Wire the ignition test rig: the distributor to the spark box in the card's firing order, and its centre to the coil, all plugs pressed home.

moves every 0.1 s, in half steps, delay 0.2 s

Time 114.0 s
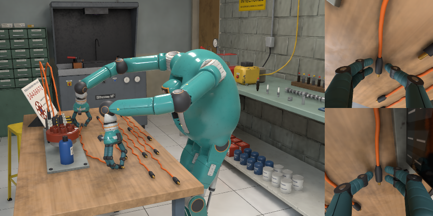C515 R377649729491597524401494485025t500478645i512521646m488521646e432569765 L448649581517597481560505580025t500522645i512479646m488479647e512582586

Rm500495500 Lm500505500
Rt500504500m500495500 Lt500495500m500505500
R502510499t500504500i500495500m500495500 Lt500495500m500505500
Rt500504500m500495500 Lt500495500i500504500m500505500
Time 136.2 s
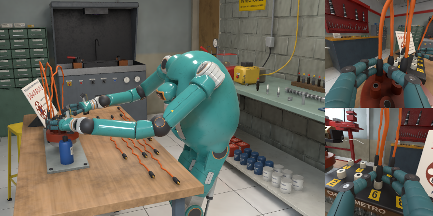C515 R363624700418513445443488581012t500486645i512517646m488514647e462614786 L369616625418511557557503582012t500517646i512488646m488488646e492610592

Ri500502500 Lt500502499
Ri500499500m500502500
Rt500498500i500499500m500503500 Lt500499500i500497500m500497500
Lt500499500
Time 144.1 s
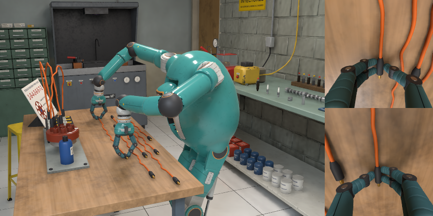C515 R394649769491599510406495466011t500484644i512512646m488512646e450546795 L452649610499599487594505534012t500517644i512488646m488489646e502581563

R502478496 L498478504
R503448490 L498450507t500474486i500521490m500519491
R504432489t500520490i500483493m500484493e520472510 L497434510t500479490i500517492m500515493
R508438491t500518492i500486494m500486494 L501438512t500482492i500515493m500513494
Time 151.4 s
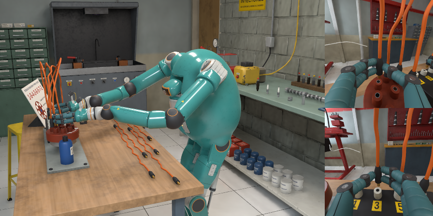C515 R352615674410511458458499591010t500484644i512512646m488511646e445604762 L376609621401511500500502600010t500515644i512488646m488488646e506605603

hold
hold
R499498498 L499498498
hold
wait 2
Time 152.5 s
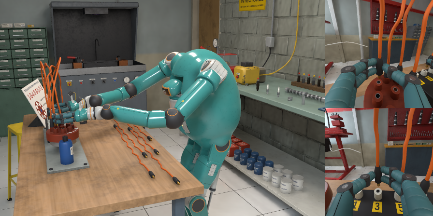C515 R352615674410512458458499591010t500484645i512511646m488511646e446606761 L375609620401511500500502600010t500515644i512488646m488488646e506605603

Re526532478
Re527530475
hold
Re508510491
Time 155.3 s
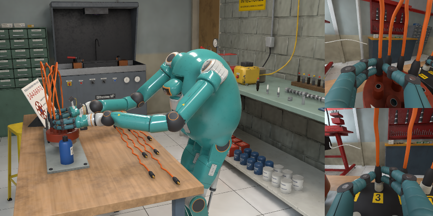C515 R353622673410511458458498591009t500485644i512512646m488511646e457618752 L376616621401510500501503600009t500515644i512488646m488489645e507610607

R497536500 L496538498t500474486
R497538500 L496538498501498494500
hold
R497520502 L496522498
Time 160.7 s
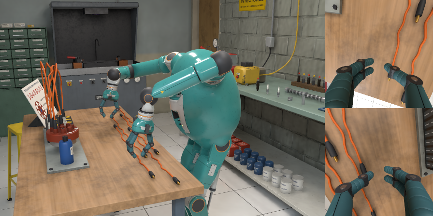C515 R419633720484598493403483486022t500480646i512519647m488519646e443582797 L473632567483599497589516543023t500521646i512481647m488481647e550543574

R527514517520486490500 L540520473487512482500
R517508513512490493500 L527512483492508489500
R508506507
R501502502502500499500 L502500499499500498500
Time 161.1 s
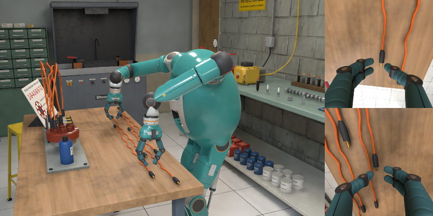C515 R426637725491599509404494472022t500480646i512519647m488519646e441581794 L484637560498599487595506531023t500521646i512481647m488481647e551543574

hold
hold
hold
R506510471500498500500t500498500i500502500m500502500 L499510506500498500500t500502500i500498500m500498500
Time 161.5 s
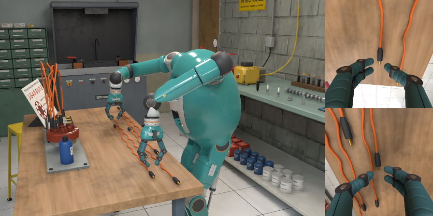C515 R426637726492599511404495471022t500480646i512519647m488519646e441581793 L485637559499599486595505531023t500521646i512481647m488481647e551544574

R513520443500496500500 L499520508
R517528425500494500500 L499530508500498500500t500501500
R516532421 L497530510500496500500
R511538444500496500500 L499522508
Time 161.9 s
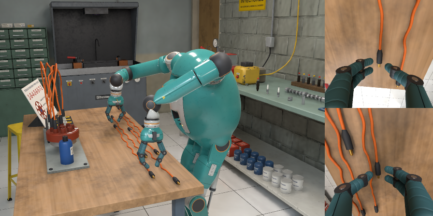C515 R428640718491599511405495469025t500478646i512521647m488521646e440583788 L484640560499599486595505532025t500522646i512479647m488479647e550544573

R502538476 L500512503
R492526496 L501512502
R486510505498500501500 L500514500
R483502517 L500512500
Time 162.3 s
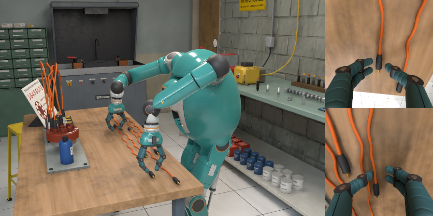C515 R430648708491599511406496467026t500478646i512521647m488521646e439589776 L484644561499599486594505533026t500522646i512479647m488479647e548546573

R483500527 L500510500
R483500535 L500508500
R485502536 L500506500
R486502535 L500506500
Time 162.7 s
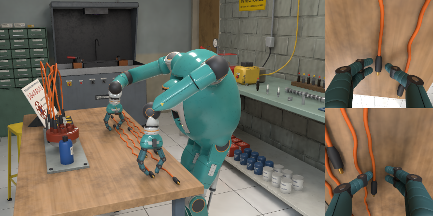C515 R426649712491599511406495467026t500477646i512521647m488521646e439589779 L484647561499599486594505533026t500522646i512479647m488479647e547547573

R488500531 L500508500
R495504521 L500510500
R501508512 L500512500
R504510505 L500510500
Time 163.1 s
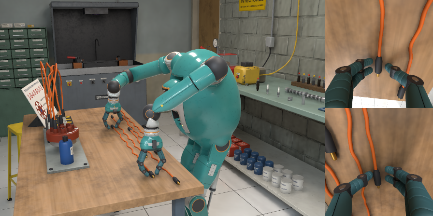C515 R423649719491599510406495467026t500478646i512521647m488521646e441588786 L484649561499599486594505533026t500522646i512479647m488479647e546548573

hold
hold
Rt500497501 L497504502t500502501
L495500504
Rt500496502i500499500 L496498505
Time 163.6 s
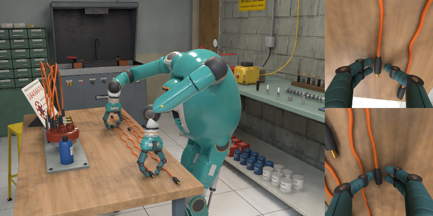C515 R424649720491599510406495467024t500480645i512521647m488521646e441588788 L485649561500599486594505533025t500521645i512479647m488479647e545548573

Rt500496502 L496498505t500502501
Rt500495502 L498504504t500502501
L498508501
L498510501
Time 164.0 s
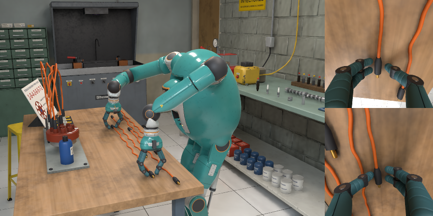C515 R424649720491599510406495467024t500480645i512521647m488521646e441588788 L484649562500599486594505533026t500522646i512479647m488479647e545548573

Rt500494502
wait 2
Rt500502501i500495500m500495500 Lt500496501i500505500m500506500
Rt500503501 Lt500496500
Rt500503501i500495500m500495500 Lt500495500i500505500m500506500
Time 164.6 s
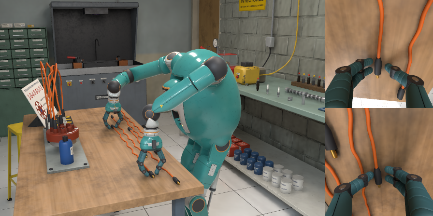C515 R424649720491599510406495467024t500480645i512521647m488521646e441588788 L484649562500599486594505533025t500522645i512479647m488479647e545548573

Rt500504501i500495500m500495500 Lt500495500i500505500m500503500
R496508501t500504500i500495500m500495500 Lt500495500i500505500m500500499
Rt500505500i500495500m500495500 Lt500495500i500506500
Rt500501500i500495500m500500499 Lt500495500i500500499m500499500
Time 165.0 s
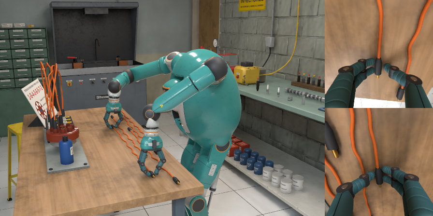C515 R425649720491599510406495467015t500483645i512515647m488516647e441588788 L484649562500599486594505533017t500518645i512484647m488484647e545548573

Rt500505498i500496498m500496498 Lt500499499i500502499
Rt500516493i500488495m500487495 Lt500489495i500510496m500508497
Rt500527486i500482490m500480491 Lt500479490i500519492m500517493
Rt500529484i500479489m500478490 Lt500473485i500523489m500522490
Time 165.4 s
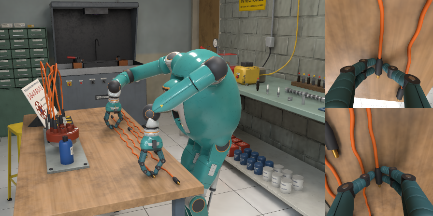C515 R424649720491599510406495467013t500483646i512512647m488514646e441588788 L484649563500599486594505533015t500516646i512485647m488484647e545548573

Rt500528485 Lt500474486m500520491
R499492498i500480490 L500492503
R501464492 L498464507
R503438488t500525487i500481491m500481491e487466490 L496438508t500477488i500521491m500517493
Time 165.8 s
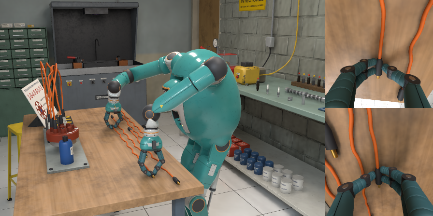C515 R424649720491599510406495467009t500485644i512510646m488512646e441588788 L484649562499599486594505533009t500514644i512488646m488487645e545548573

R506432488t500519491i500486494m500485494 L498430511t500482492i500516493m500512495
R506450491 L500450510e515478504
L498478504m500513495e502486503
R500498497 Lt500482492
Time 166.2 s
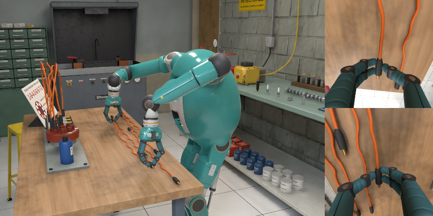C515 R425638718491599511406494467009t500485644i512511646m488512646e439582786 L483638564499599486594506533010t500514644i512487646m488487645e550544573

hold
hold
hold
hold
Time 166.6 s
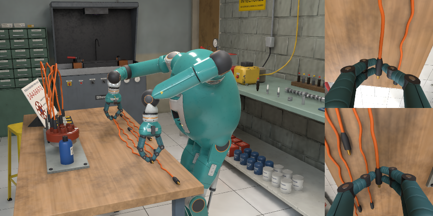C515 R425635717491599511406495467009t500485644i512511646m488512646e439581785 L483635565499599486594505533010t500514644i512487646m488487646e550542574

R500504500
hold
L501502502
hold
L500502500
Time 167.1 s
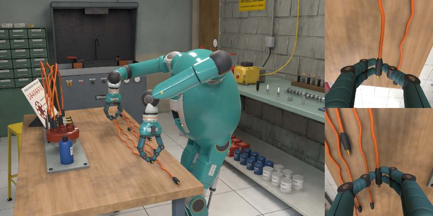C515 R425635717491599511406495467009t500485644i512511646m488512646e439581785 L483635565499599486594505533010t500514644i512487646m488487646e550542574

L500500500
R499492498496502501500 L497492500502498503500
R496480495490506503500 L493480500506494508500
R496464491482512506500 L489464498514490515500
R492452486476514508500 L484452499517488520500
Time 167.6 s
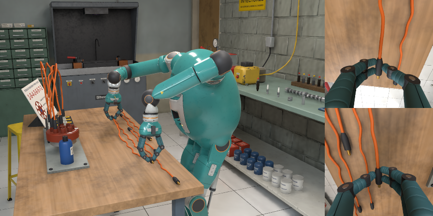C515 R425635717491599509406494468009t500485644i512511646m488512646e439581786 L483634565499599486594506534010t500514644i512487646m488487646e551542574

R491444484472516509500 L483444500519486523500
R491442484469518508500 L483440500519484523500
R491442484469518508500 L480440500521484525500
R491442484469518508500 L480440500521484525500
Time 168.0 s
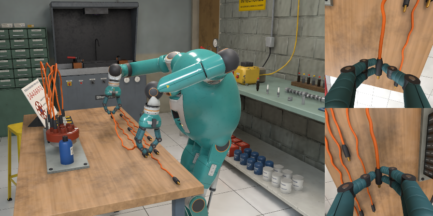C515 R423625714485599494403484479009t500485644i512511646m488512646e440578791 L479625565485599497589514543010t500514644i512487646m488487646e558541574

R491442482469518508500 L482442499521484522500
R491442482470518510500 L480440500521484525500
R490442483470518510500 L480442500521484525500
R490442483469518508500t500519492i500485493 L483442500521486525500
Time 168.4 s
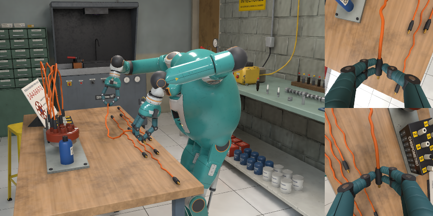C515 R421611710477594473403476498009t500485644i512511646m488512646e442576797 L475611565468594509579522557010t500514644i512487646m488487646e565539575

R491442482469518508500 L483442500521484525500
R493442483470518510500 L483442500519484523500
R491442482470518510500 L480442500521484525500
R491442482469518508500e502494506 L480442500521484525500
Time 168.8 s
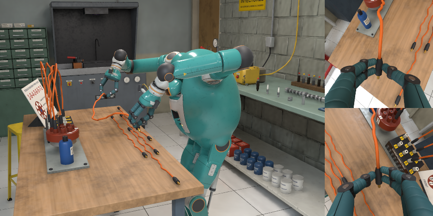C515 R418598705466584457406471518009t500485645i512511646m488512646e443575801 L470598566449584518567526569010t500514644i512487646m488487646e571538577

R491444482469518508500 L481444501522484523500
R490444480470518510500 L481444504521484525500
R493452468470520510500 L475452513519484523500
R494464455472522509500 L466464525519482523500
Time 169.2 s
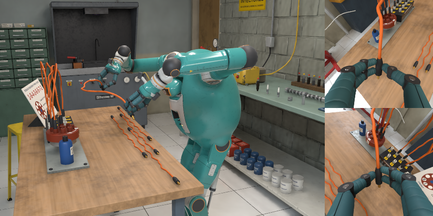C515 R416585701454570445412472538009t500485645i512511646m488512646e444574802 L465585566432570522553525581010t500514644i512487646m488487646e575538578

R494480438473522507500 L459478538518480521500
R496486424474524509500 L452488550517478520500
R498492420476524508500t500520490i500483492m500484493 L450494554516478518500
R499494421476522508500t500522489i500482491m500483492 L452494553516478518500
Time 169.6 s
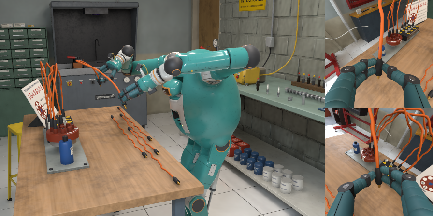C515 R414576691441554440421477557009t500485645i512511646m488512646e440578793 L458576571418554520537521591010t500514644i512487646m488487646e577538578

R500496440482518506500t500520490i500483492m500484493 L464496542511484514500
R500496463488512504500t500519492i500484493m500485494e496506454 L477496529507490510500
R499496476491508504500 L484496519508492507500
R501498477492506503500 L486498518506494505500
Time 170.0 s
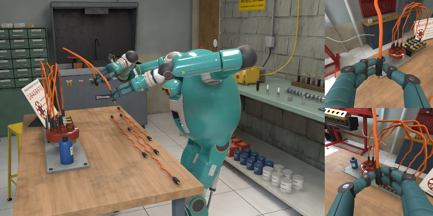C515 R414575675429541443433484572009t500485645i512511646m488512646e437584772 L447575581410542512520515597010t500514644i512487646m488487646e574538577

R499500476494506502500 L486500518505494506500
R499500476492506503500 L486500518505494506500
R499498476492508503500 L486500518506494505500
R500498473492508503500 L483498520506492505500
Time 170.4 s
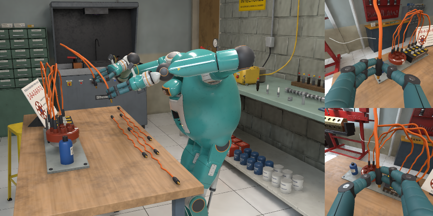C515 R414574669425536445437487577009t500485645i512511646m488512646e437585766 L444574586407536509514512598010t500514644i512487646m488487646e571539577

R498496467491510504500 L479498523506490505500
R498498464490510503500 L478498524506490508500
R499498466490510503500e505500459 L477496522507490510500
R499498466490510503500e506502458 L475496523507490510500
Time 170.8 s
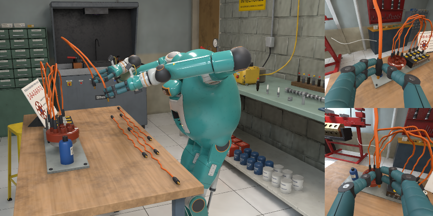C515 R413573663420531448443491582009t500485645i512511646m488512646e437587758 L440574590405532505508508599010t500514644i512487646m488487646e567540576

R494504462489510506500e514518452 L471502524507492510500e465542486
R486514458489512506500e524534448 L465512521507492510500e461566484
R484518455491514504500e531540445 L461520514507490510500i500518492m500515494e455578486
R470532453492514506500e535544447 L448532506506490511500t500483492i500517492m500514494e446596490
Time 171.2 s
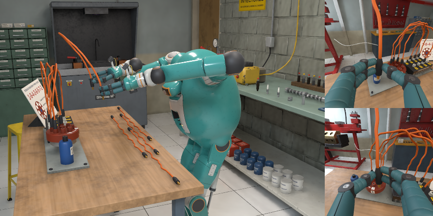C515 R413573655416525452450496586009t500485645i512511646m488512646e439589748 L434573595403525500501504600010t500514644i512487646m488487646e561545573

R454554454493516508500t500522489i500482491m500483492e543552451 L436552498503494510500i500517493e439620498
R444568454495516506500t500524487i500480489m500481491e546552451 L428570491503496510500t500480491i500519492m500515493e438636511
R441568454496516508500t500527485i500478488m500479490e552546446 L428568486501496512500t500477489i500521490m500517492e443640527
R439570455498514507500e556536444 L428570486501496512500t500475487i500523489m500520491e444638542
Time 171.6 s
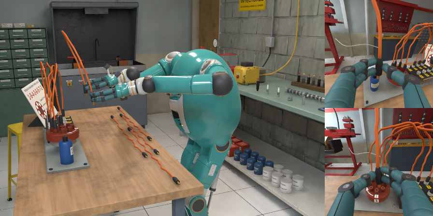C515 R406581645410519461460500592009t500485645i512511646m488512646e447599736 L423581597402518495495499600010t500515644i512488646m488487646e549566571

R443566457498514507500e552520442 L430568487502496509500e448626554
R448560466496510505500e540504450 L438562491500496507500e452602556
R454550474498506504500e530498460 L448552494501498504500e458570548
R458538484e519492471 L455538496e463540537
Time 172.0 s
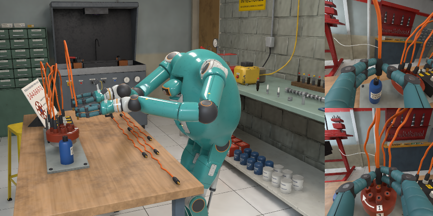C515 R393595635405514472471500596008t500486645i512511646m488512646e459606724 L406596594401511493493498600009t500514644i512488646m488487645e537595579

R464534489 L462534499t500479490i500520491m500516493e467522527
R474522495 L472520499t500483492i500517492m500513494e476512518
R482516496t500525486i500479489 L482514499e484508512
R490508497t500519491i500483492m500484493 L493508500e492504506
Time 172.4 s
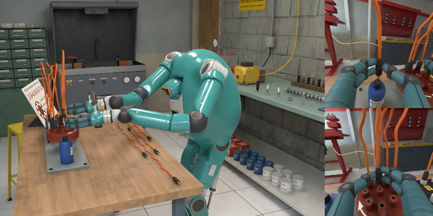C515 R384605631404512474474500597008t500486645i512511646m488512646e463604717 L396606593401510492492497600009t500514644i512488646m488487646e528605588

Rt500518492i500484493m500485494 L498502501e497500502
Le498500501
Ri500484492
hold
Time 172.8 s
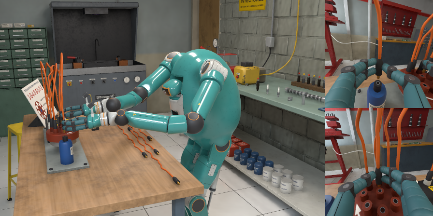C515 R381607630404512474474501597009t500486645i512511646m488512646e463603716 L394608593401509492492497600010t500514644i512488646m488487646e526606589

hold
Re508504497
Re518512491
Re528518487
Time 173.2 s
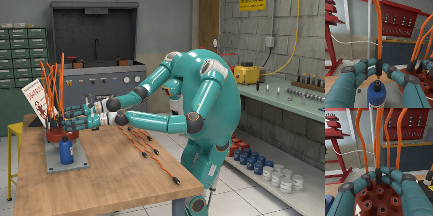C515 R381607630404512474474501597009t500485645i512511646m488512646e463603716 L394608593401510492492497600010t500514644i512488646m488487646e526606590

Re528518484
Re528514484
Re530510483
Re531508482
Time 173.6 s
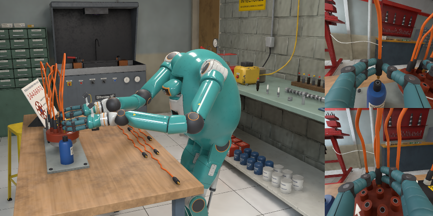C515 R381607630404512474474501597009t500485645i512511646m488512646e468606713 L394608593401510492492497600010t500514644i512488646m488487646e526606590

Re529506481
hold
hold
hold
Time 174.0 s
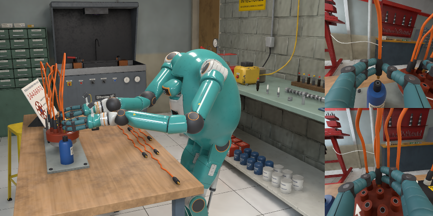C515 R381607630404512474474501597009t500485645i512511646m488512646e475608710 L394608593401510492492497600010t500514644i512488646m488487646e526606590

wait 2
R500500500
hold
R501502502502500499500 L500502500
R504506502502502496500 L503510500498498497500
R506510501504502495500 L503518500496498495500
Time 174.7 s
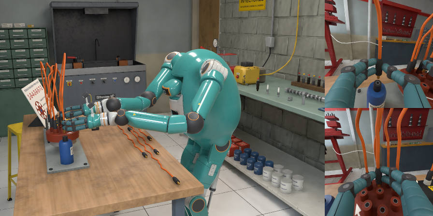C515 R381607630404512474474501597009t500485645i512511646m488512646e475608709 L394608593401510492492497600010t500514644i512488646m488487646e526606590

R502512499 L498518501
R496514501 L494518499
R493514500 L494514499
R494514499 L494512499
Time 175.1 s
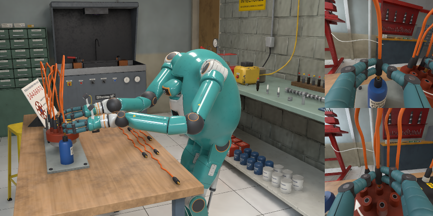C515 R382610631404515475475499597009t500485645i512511646m488512646e476608709 L394611593401512491491499600010t500514644i512488646m488487646e526607590

R499516498 L497518500i500518492m500514494
R500518500 L500524500t500480491i500520491m500516493
Rt500521490i500482492m500483493 Lt500477489i500522489m500518492
R497512500t500524487i500480490m500481491 Lt500475487i500523488m500519491
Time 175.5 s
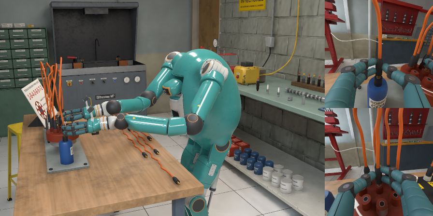C515 R381612631404514475475499597009t500485645i512511646m488512646e475607709 L393614593401511491491499600010t500515644i512488646m488487645e526609592

Rt500526486i500478489m500479490
hold
Rt500526486
R498508501 L499510498
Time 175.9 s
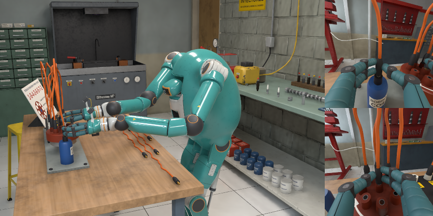C515 R381613631404514475475499597008t500486645i512511646m488512646e475607709 L394614593401511491491499600009t500514644i512488646m488487645e526610592

R498514501 L499516498
R497522500 L499522498e498504501
R497528500 L498526497
R497532500 L496530498
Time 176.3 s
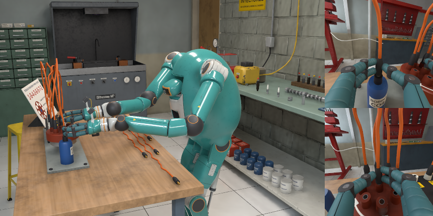C515 R381613631404514475475499597008t500486645i512511646m488512646e475608709 L394615593401510491491499600009t500514644i512488646m488487645e526610593

R496536501 L496534498
R496540501 L495530496
R496542501 L495534496t500474486i500522490
R494538499 L495536496
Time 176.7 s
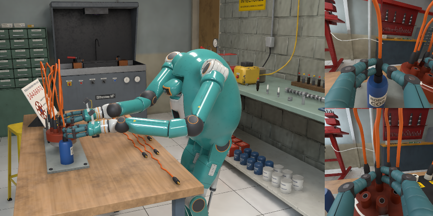C515 R381614631404512475475499597008t500486645i512511646m488512646e475607709 L394616593401510492492499600009t500514644i512488646m488487645e526611593

hold
R494530499 L496530495
R496512501 L498510497
R496496501 L498496497
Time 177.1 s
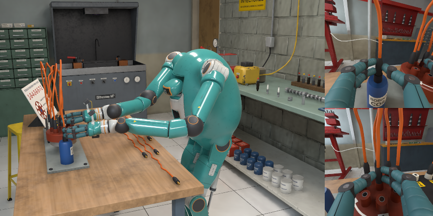C515 R381615631404511475474499597008t500486645i512511646m488512646e474607709 L394616593401509492492500600009t500514644i512487646m488487645e525612594

R497494500 L498494497
hold
R498500501 L498500497
R498504501t500524487i500481491m500481491 L498504497
